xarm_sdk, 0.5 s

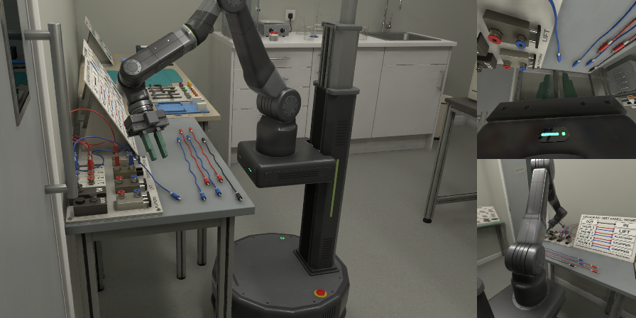R 514 283 110, -26 58 -77, -92 -40 0, 23. Base. Camera 650 1490 590, -27 -89 -38, -96 28 4
arm.set_servo_cartesian([514.5, 282.9, 110.1, 179.7, 39.5, -66.5])
arm.set_gripper_position(182)
base.move(0.0, 0.0, 0.0)

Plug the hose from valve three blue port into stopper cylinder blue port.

arm.set_servo_cartesian([500.4, 281.0, 72.8, 179.9, 51.9, -67.1])
base.move(-0.1, 0.1, 0.0)
